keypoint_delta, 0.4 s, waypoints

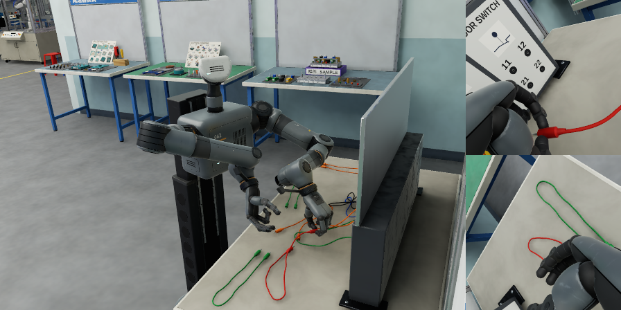R 82 733 1194, 76 21 -61, -44 86 -25, 37, tips 17 20 124, 26 73 124, 6 74 125, -13 40 67. L 236 824 1240, 1 100 0, -57 1 82, 0, tips 16 -33 107, 25 -55 109, 6 -44 65, -13 -42 57. Base. Camera 921, -2 39 92, 100 6 0

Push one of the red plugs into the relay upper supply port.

R554511565513501527524495527t500500500i500500500m500500500r500500501 L529467544500500483479497476t502492497i499508495m500500499r500500500 B500500500
